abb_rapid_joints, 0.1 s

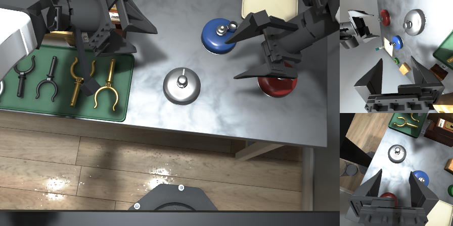R joints 8 40 73 69 53 86, 464 -107 135, -12 58 -80, 98 19 -1, 75. L joints 10 30 89 27 45 39, 490 79 158, 26 -77 -59, -12 58 -81, 75. Camera 210 21 719, 23 0 -97, 0 -100 0
T_ROB_R: MoveAbsJ [7.7,40.2,73.3,69.5,53.5,86.2], vmax, fine, tool0;
T_ROB_R: g_MoveTo 75.0;
T_ROB_L: MoveAbsJ [10.4,29.8,89.4,27.1,45.0,39.3], vmax, fine, tool0;
T_ROB_L: g_MoveTo 75.0;

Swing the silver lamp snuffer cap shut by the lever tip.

Stop;
